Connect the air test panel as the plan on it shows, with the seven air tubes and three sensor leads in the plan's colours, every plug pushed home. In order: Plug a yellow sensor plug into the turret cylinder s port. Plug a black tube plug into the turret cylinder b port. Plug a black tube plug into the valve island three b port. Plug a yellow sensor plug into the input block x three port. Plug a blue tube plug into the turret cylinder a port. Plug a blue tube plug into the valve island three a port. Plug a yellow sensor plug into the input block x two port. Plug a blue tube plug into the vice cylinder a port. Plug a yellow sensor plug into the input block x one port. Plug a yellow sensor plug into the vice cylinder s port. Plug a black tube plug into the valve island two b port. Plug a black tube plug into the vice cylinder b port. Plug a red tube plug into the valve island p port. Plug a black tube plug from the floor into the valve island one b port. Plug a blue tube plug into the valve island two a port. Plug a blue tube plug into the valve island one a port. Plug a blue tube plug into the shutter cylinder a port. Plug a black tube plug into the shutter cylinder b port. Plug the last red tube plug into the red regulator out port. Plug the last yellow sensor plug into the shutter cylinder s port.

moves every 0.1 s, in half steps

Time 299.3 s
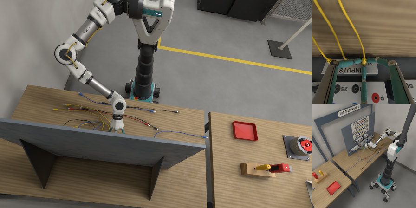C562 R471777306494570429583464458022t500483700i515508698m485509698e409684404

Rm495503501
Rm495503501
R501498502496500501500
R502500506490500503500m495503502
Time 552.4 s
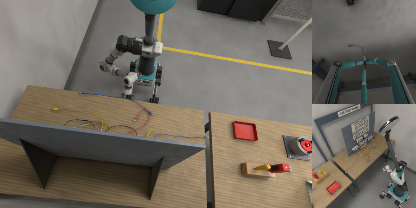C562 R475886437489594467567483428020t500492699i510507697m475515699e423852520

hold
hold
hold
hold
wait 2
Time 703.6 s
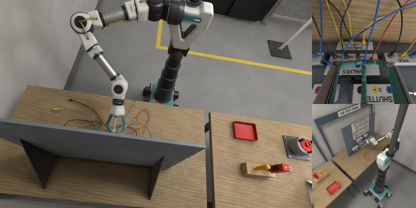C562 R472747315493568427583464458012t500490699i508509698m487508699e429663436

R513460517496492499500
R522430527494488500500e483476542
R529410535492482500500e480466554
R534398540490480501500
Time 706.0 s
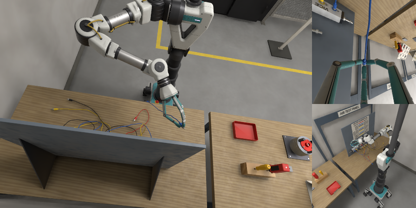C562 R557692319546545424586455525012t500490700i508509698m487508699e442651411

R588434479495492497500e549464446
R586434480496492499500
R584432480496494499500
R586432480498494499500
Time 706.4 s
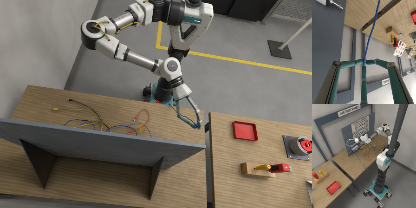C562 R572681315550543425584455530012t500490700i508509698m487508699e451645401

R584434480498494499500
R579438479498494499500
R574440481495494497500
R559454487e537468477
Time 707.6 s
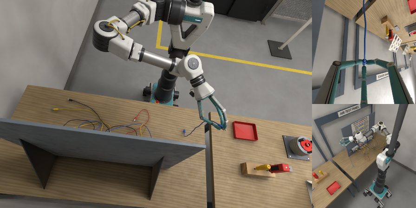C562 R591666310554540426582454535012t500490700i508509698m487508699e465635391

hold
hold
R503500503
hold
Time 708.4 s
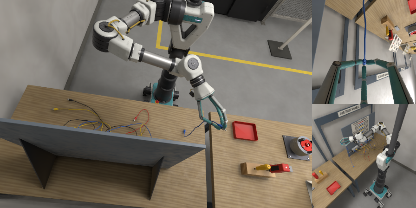C562 R591667310554540426582454535012t500490700i508509698m487508699e465635391

hold
hold
hold
R483498507500502500500
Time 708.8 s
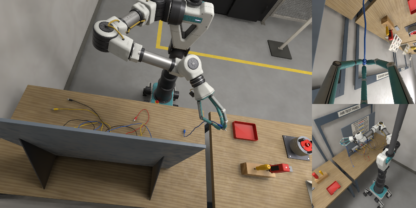C562 R591667310554540426582454535012t500490700i508509698m487508699e465635391

R460500512502504501500
R424502519502508501500
R399504525503512503500
R381506528503514503500e416500576
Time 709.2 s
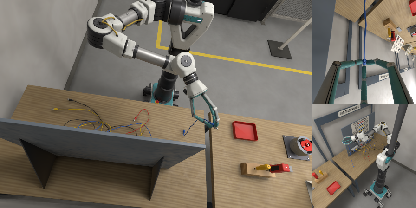C562 R580667312551542425583454531012t500490700i508509698m487508699e457636397

R373506530505514503500e415498587
R371506530505514503500e413500596
R371508530505514503500e422508597
R373512530505514503500e427516600
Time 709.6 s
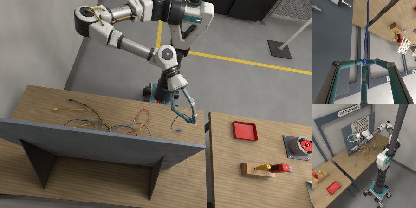C562 R556669317544544422586455523012t500490700i508509698m487508699e443636413

R375520527505516503500e433520600
R377528527505516505500e439522600
R378536524507516504500e449528598
R382546523507516504500e455530596
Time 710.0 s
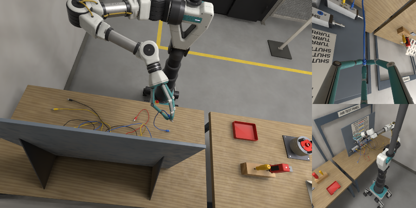C562 R534674321536547420589456514012t500490700i508509698m487508699e432640429

R385554520507518504500
R388562517507518504500
R392568516509518504500
R392572516509518504500
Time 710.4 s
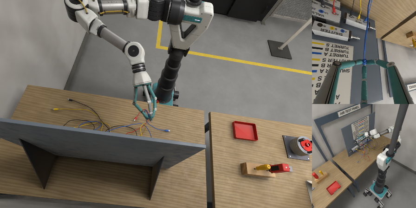C562 R513685324527552419590457502012t500490700i508509698m487508699e426645443

R394574516509520504500
R396578515509520504500
R400582514511520503500
R404588513511520503500
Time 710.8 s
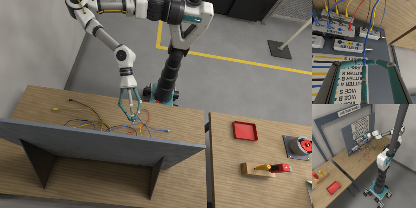C562 R494699326517557419590459490012t500490700i508509698m487508699e423651454

R412592513511522501500
R422602512511522501500
R434610508511522501500e498512507
R448614498511522503500
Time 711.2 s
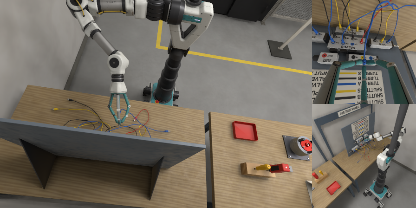C562 R478716328506562422588460476012t500490700i508509698m487508699e423654458

R461612488511522501500
R476606474511520501500
R487598460508516500500
R498582451506512500500
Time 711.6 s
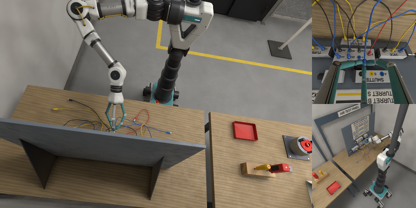C562 R472736324497567425585462463012t500490700i508509698m487508699e425657448

R506570448504510501500
R508548456502508501500e520516440
R510530468e515510458
R506514484e508500477
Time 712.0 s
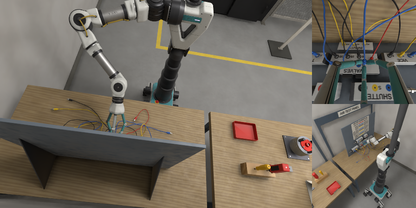C562 R472746316493568427583463458012t500490700i508509698m487508699e428660437

R504506493500502500500e504502491
hold
hold
hold
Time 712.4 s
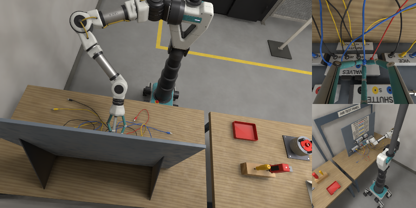C562 R472748315493568427583463457012t500490700i508509698m487508699e429661435

hold
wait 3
R502494501
hold
hold
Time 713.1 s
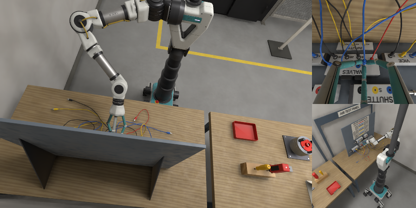C562 R472747315493568427583463457012t500490700i508509698m487508699e429661435

hold
hold
R486498496500498500500
R471500487
R461500480
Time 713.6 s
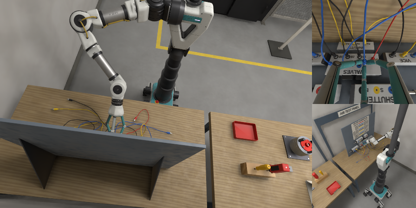C562 R470747314493568427583463458012t500490700i508509698m487508699e429660436

R466502476
R477500477
R490498480
R498496484
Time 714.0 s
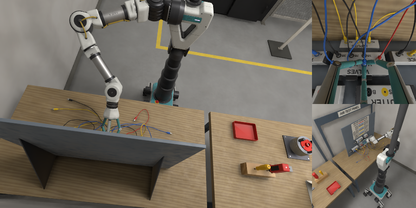C562 R465748310493568427583463458012t500490700i508509698m487508699e429660435

R502494487
R503494489
R504494491
hold
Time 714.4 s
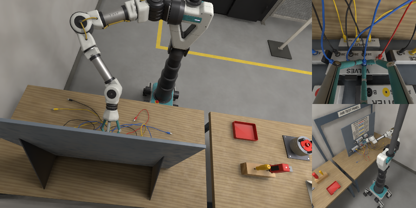C562 R465748308493568427583463458012t500489700i508508698m487508699e430660433

hold
hold
hold
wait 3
R502498499492498500500
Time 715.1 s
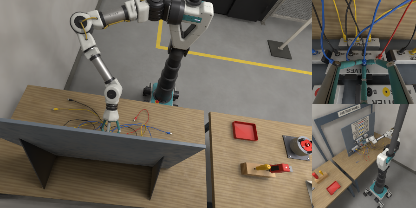C562 R465748308493568427583463458012t500489700i509508698m487508699e430660433

R502500499484498501500
R501504504471498502500
R502504506464498504500
R502508508455498504500e497560534
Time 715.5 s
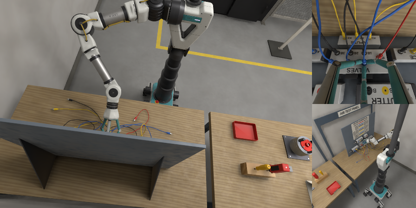C562 R465748307493561421583460462013t500489700i509507698m487508699e429666437

R504508507454496505500
R504508507455496502500
R504506505461496503500
R505504505471496502500
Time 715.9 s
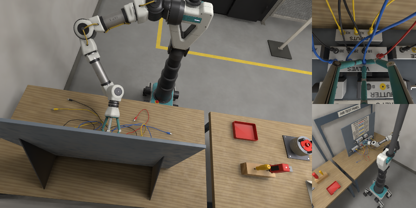C562 R465748308493539408585454474013t500489700i509507698m487508699e430675441

R505502503480498502500
hold
hold
hold
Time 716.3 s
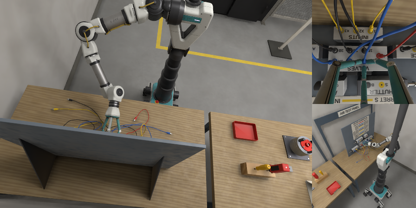C562 R465748308494528404585452480013t500489700i509507698m487508699e430678441

hold
hold
Rt500494500i505501502m499500500
R503496503i506501502
R504504515t500494499i506501502
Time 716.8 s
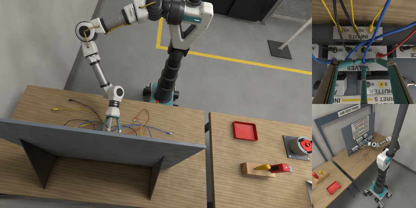C562 R465748308494528404585452481019t500483700i514508699m486508699e430678441

R504514528t500498500
R505516532t500501500i499500500
R505510526
hold
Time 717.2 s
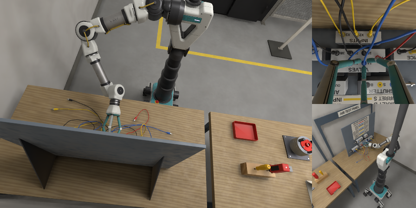C562 R465751312494528404585452481019t500484699i514508700m486508699e430679443

R504500507
hold
hold
hold
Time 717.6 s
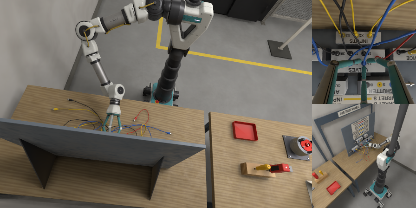C562 R465751312494528404585452481019t500484699i514508700m486508699e430679443

Rt500511499i489494498m511494498
Rt500514497i483490493m517490493
Rt500514497i484491493m517490493
R502498501t500516495i485491492m517490492
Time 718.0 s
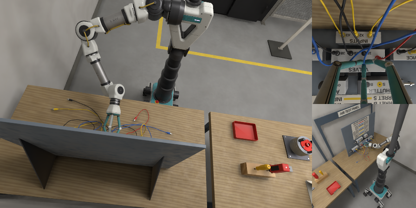C562 R465751313494528404585452481004t500492699i506504698m492505698e430679443

Ri483490492m517491492
Rm517490492
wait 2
Rt500513495
hold
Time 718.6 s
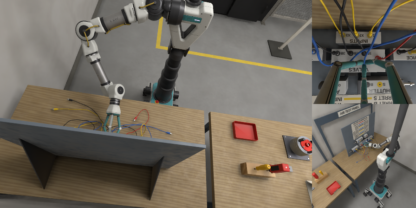C562 R465751313494528404585452481003t500493699i506505698m492506698e430679443

hold
R502492501
R502488499
R501486496
R500488492
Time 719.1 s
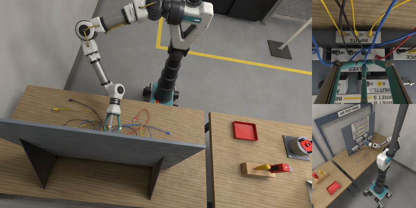C562 R465750313494528404585452481003t500493699i506505698m492505697e430679443

R501490487
R499492482
R500494477
R499494473
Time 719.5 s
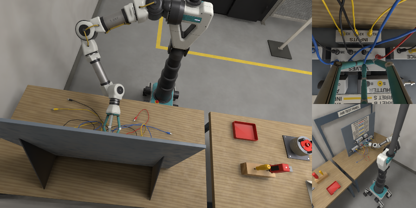C562 R465750312494528404585452480003t500493699i506504698m493505697e430679443

R500494471
R501496473
hold
hold
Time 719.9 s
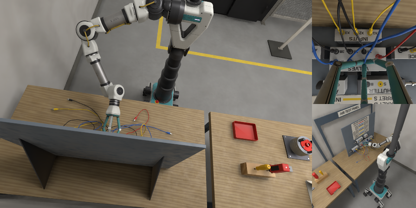C562 R465749310494528404586452481002t500493699i508504698m495504695e430679442

hold
hold
hold
R500498485
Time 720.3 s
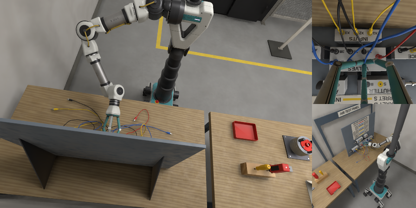C562 R465749310494528404586452481002t500493699i508504698m495504695e430679442

R501498496
R501498502
R502498508
R502498508
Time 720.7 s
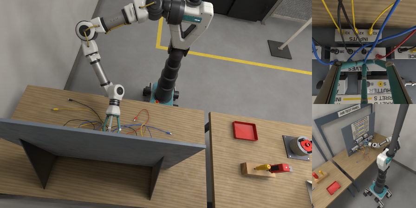C562 R465749311494528404586452481002t500493699i507505698m494504696e430679443

hold
hold
Rt500492501i505502501m493502503
Rt500485501i511505502m487506504
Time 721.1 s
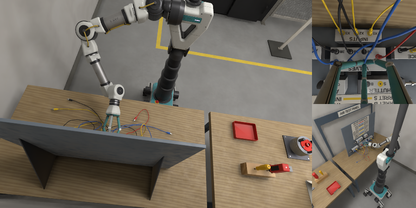C562 R465749311494528404585452481004t500492699i507505698m494505697e430679443

Rt500484501i513506502m485507504
Rt500493500i507503501m492504501
R503492503t500501500i501500500m500500499
R505480511t500503500i498499499m503499499
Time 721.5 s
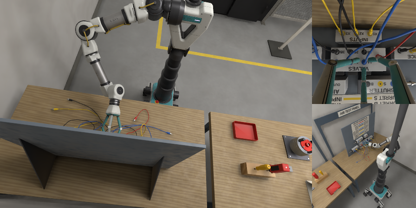C562 R465750311494528404585452480030t500478699i519510700m481511700e430679443

R505462517502500499500e488474518
R503444526512502499500e482458530
R505434532524502497500i499500500e477440536
R510434535535502498500e477438538
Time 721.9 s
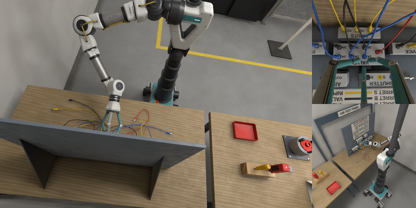C562 R465743315493534406585453477026t500481699i517510699m483510699e427673447

R518442534541498497500
R537458533539488499500
R555474532534476501500
R570492528523466502500
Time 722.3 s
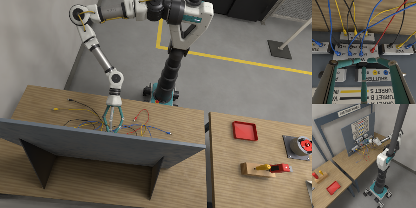C562 R470736321499554416586458472025t500481699i516510699m483510699e424664452

R577502522515460502500
R580510519509456502500
R584512516505454503500
R584514518503454503500
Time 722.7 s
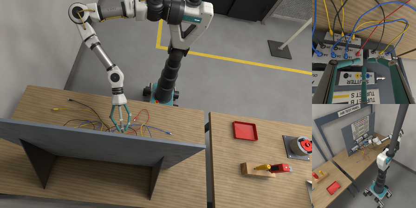C562 R483738324515560421591460488025t500481699i516510699m483510699e424662451

R586516517503454503500
R585514515503454503500e506486469
R585516513503452503500e508474456
R585514513503454503500e512468447
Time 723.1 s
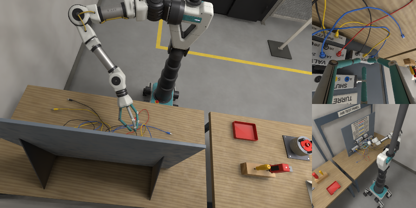C562 R501741328537562431591463516025t500481699i516510699m483510699e425661446

R585516513503454503500e516466439
R585516515503454503500
R585516513503454503500
R585516513504454505500
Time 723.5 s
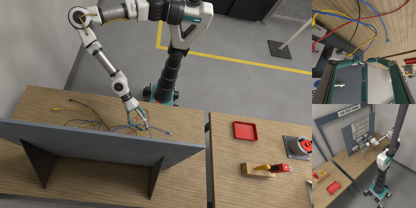C562 R516745331553564444584464540025t500481699i516510699m483510699e429655434

R587516513502454506500
R589522512502454506500
R593530513502454506500
R596546514501456504500
